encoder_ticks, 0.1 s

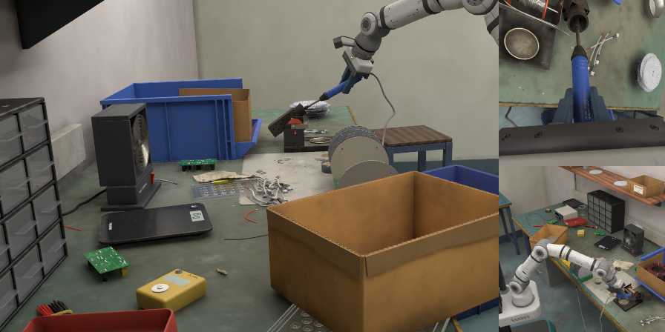R joints 36 31 76 5 40 -77, 653 -415 929, 47 -27 -84, 48 -72 50, 22. Torso joints 296. Camera 250 1390 1201, 36 -89 -27, -93 -36 -5
2458,2399,2917,2105,2502,1177,22,296

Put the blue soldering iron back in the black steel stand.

2434,2436,2881,2087,2497,1211,0,296
